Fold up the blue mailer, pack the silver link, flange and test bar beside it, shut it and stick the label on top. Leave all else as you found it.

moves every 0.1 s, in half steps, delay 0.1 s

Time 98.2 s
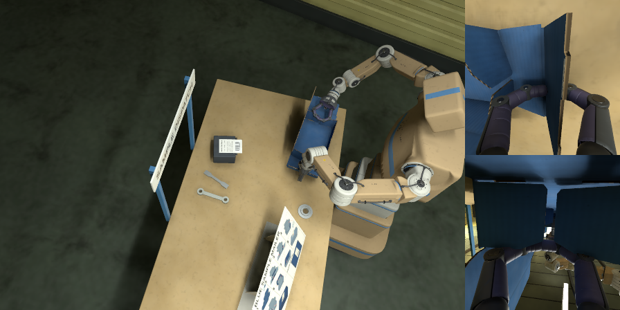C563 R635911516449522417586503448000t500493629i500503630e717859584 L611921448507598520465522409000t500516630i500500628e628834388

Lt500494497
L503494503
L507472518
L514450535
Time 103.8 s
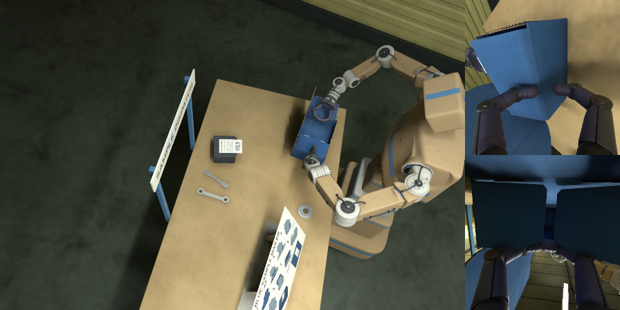C563 R635911516449522417586503448000t500493629i500503630e717859584 L618911466513572568463568436021t500523630i500486624e632844370

Li500487510
Li500484512
Li500482513
Li500480514
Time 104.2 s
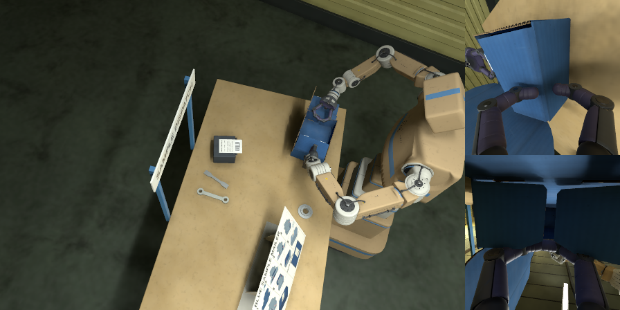C563 R635911516449522417586503448000t500493629i500503630e717859584 L618910468513573567463567435021t500523630i500485625e631843372

Li500485509
Li500494503
Li500499500
Li500504499
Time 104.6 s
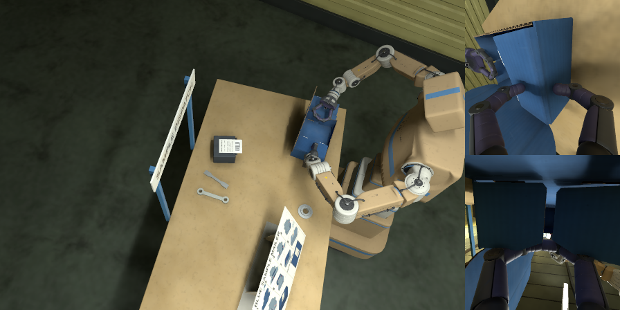C563 R635911517449522417586503448000t500493629i500503630e717859584 L619911469513573567463566435040t500523630i500466637e631844373

Li500507498
Li500509497
Lt500502499i500498500
R507520499 Lt500499499i500501500
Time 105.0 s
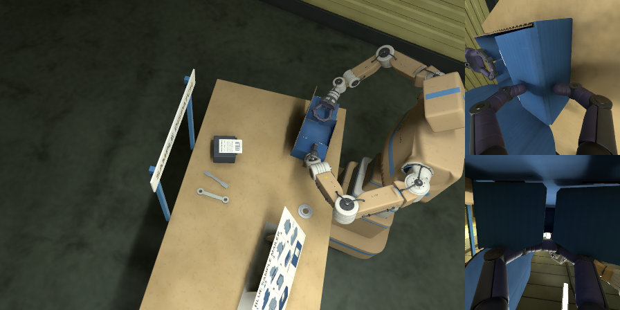C563 R635911516449522417586503448000t500493629i500503630e717859584 L619911469513573567463566435037t500523630i500469635e631844373

Lt500499499i500501500
Li500503499
hold
hold
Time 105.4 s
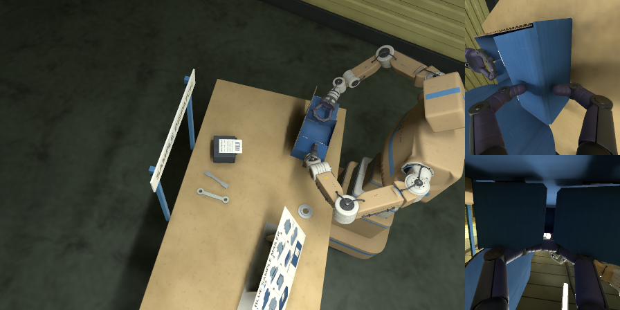C563 R635911516449522417586503448000t500493629i500503630e717859584 L619911469513573567463566435038t500523629i500468635e631844373

hold
hold
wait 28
L501498502496500501500
L503502503485498507500
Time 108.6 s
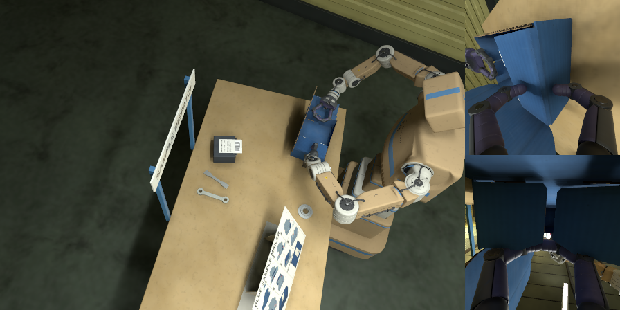C563 R635911516449522417586503448000t500493629i500503630e717859584 L619911469513573567463566434037t500522629i500469635e631844373

L505506506473496515500
L506508508467494520500
L506508508467492520500
L507512505468492522500t500499500i500502500
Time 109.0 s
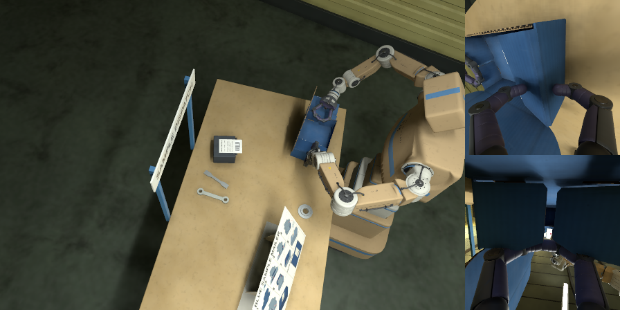C563 R635911516449522417586503448000t500493629i500503630e717859584 L619913469503585553460549423037t500522629i500469634e629840379

L508518504468492524500
L507522502469492526500
L508524501471490527500e501482588
L507524499475490529500
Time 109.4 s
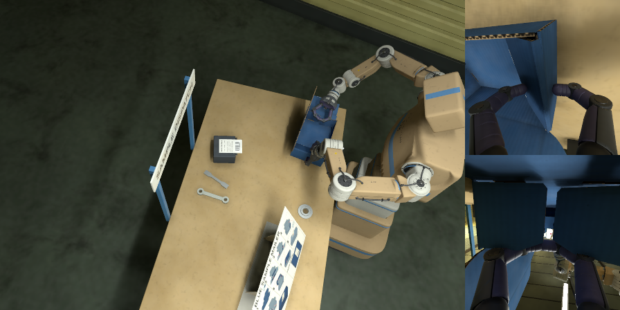C563 R635911516449522417586503448000t500493629i500503630e717859584 L620917469486593533459524412036t500522629i500470634e628836393

L509526498477490532500
L509526498482490534500i500502499
L507524499484490534500t500499499i500503499e522496594
L504514499490492522500t500498499i500504499e519490568
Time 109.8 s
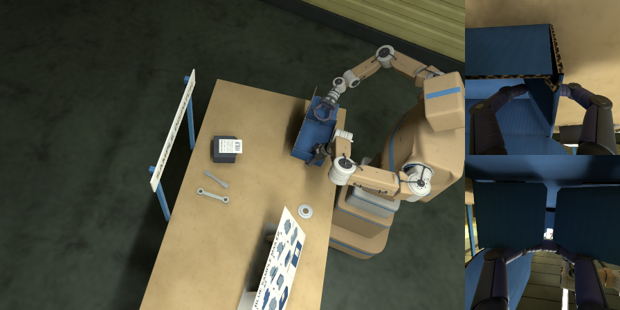C563 R635911517449522417586503448000t500493629i500503630e717859583 L620923468463591517462502407035t500522629i500470634e629835410

Lt500497499i500505499
hold
Lt500497499i500506498
Lt500497499i500506498
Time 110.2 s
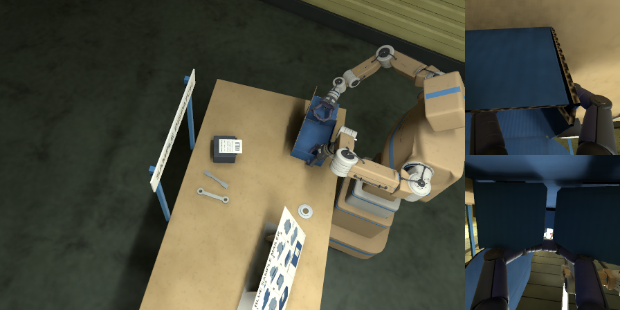C563 R635911517449522417586503448000t500493629i500503630e717859583 L620924468457589513465497406032t500521629i500472633e632834419

Lt500491498i500511493
Lt500490498i500510493
Lt500490497
Lt500491497i500506497
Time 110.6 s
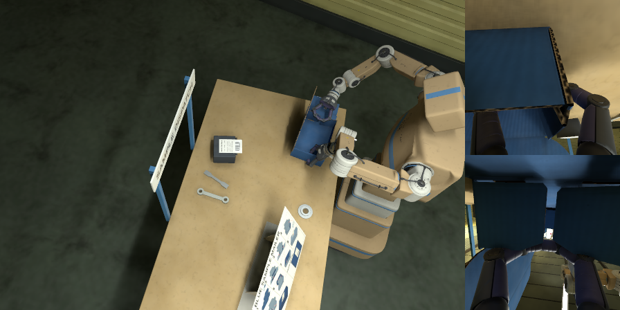C563 R635911516449522417586503448000t500493629i500503630e717859583 L620924468457589513465497406022t500517629i500479629e632833418

Lt500492497i500505499
Lt500494498i500502500
L504500505501500502500t500491496i500506499
L504500502504502505500t500490494i500509497
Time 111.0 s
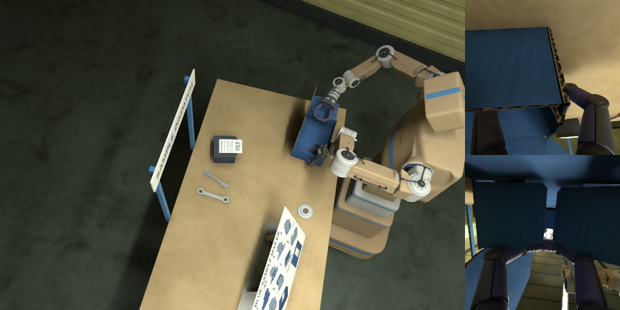C563 R635911516449522417586503448000t500493629i500503630e717859583 L620924468457589513465497406022t500517629i500478629e632833418

L503502500505502506500t500487493i500511496
L502502499505502506500t500487493i500512495
L503502497505502506500t500487493i500513495
L503502497505502506500
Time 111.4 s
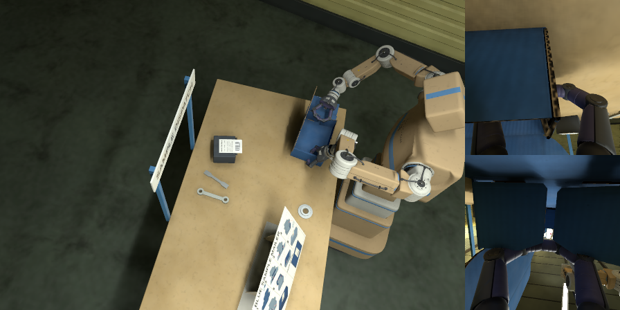C563 R635911516449522417586503448000t500493629i500503630e717859583 L620924467453587517463498407018t500514628i500480629e631834417

L503502497507500505500t500488493i500514494
Lt500487493i500516493
Lt500487493i500517493
Lt500487493i500518492
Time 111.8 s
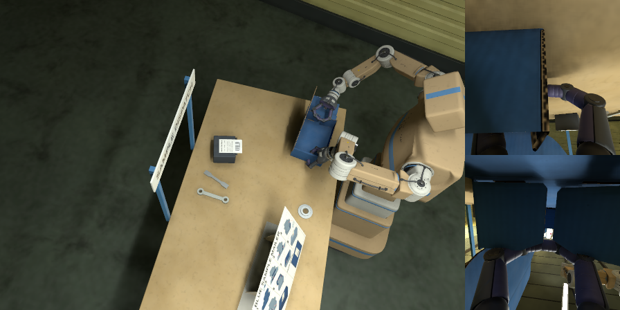C563 R635911516449522417586503448000t500493629i500503630e717859583 L619924466451585520463500407014t500511627i500481630e631835415

hold
L504500502500500500500t500487491i500518490
hold
Lt500486491i500519489
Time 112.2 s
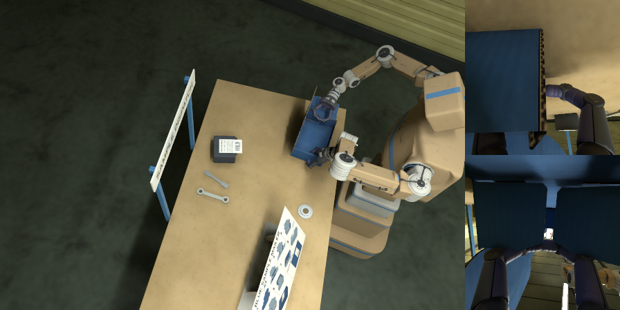C563 R635911516449522417586503448000t500493629i500503630e717859583 L619924466451585520463500407012t500510627i500482630e631835415

L504500505
Lt500486490i500520488
hold
L504502505
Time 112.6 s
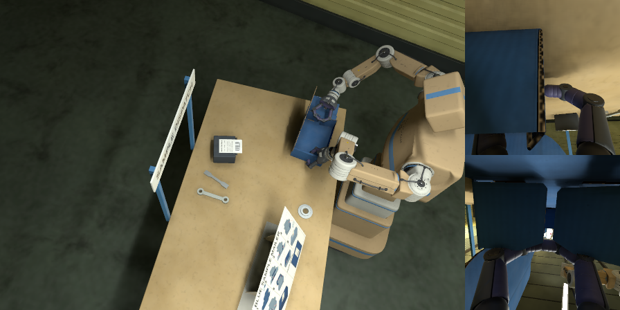C563 R635911516449522417586503448000t500493629i500503630e717859583 L619924466451585519463500407011t500509627i500482630e631835415

L504508505501500504500
L505514506502500506500i500519490
L507520505502500506500
L508522506504500505500t500489495i500518488
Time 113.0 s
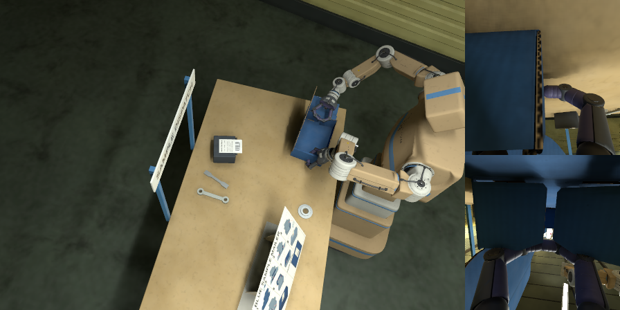C563 R635911516449522417586503448000t500493629i500503630e717859583 L619925466448583520463500407006t500508625i500486628e631836416

L508524506501500504500t500490496i500515489
L508528506501500504500
Li500514491
R508522501
